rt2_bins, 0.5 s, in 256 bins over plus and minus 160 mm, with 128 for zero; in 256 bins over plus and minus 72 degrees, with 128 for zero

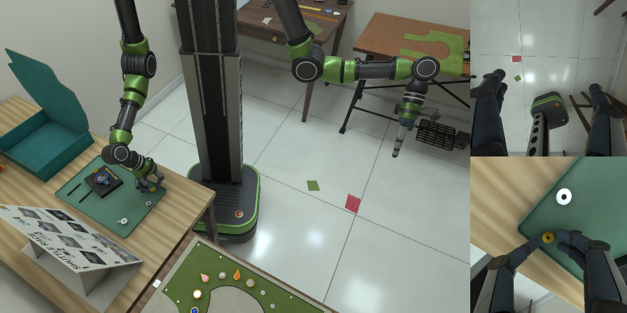R 380 -184 34, 2 0 -100, 46 -89 1, 25, tips 0 -22 146, 12 21 146, -12 20 147. L 248 722 266, 7 15 -99, 89 -45 0, 126, tips 0 75 145, 12 -74 147, -12 -74 147. Base. Camera 1026 268 1022, -64 -10 -76, -13 99 -3

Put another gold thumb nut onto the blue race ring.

0 128 128 127 128 128 128 233 128 135 128 128 122 128 128 122 128 128 128 128 128 128 128 0 128 128 128 128 128 128 128 128 128 128 128 128
